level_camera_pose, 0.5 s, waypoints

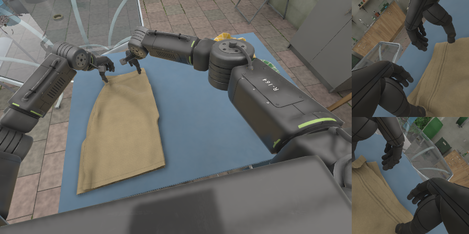R -177 484 527, 0 100 2, -59 -2 81, 48, tips 12 9 105, 18 70 106, 3 70 105, -10 70 103, -24 72 92. L -286 485 486, 0 100 2, -17 2 -98, 49, tips 12 -9 105, 18 -70 105, 3 -70 105, -11 -70 103, -23 -72 92. Base. Head -12 60. Camera 1331, 0 87 50, 100 0 0
R456621382500600502441498581048t500500500i500500500m500500500r500500500l500500500 L428621371500600502483502402049t500500500i500500500m500500500r500500500l500500500 B500500500 E500500

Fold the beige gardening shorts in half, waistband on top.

R455630382500600500442500581048 L429630372500600500484500401049i501500500r500501500 E499499
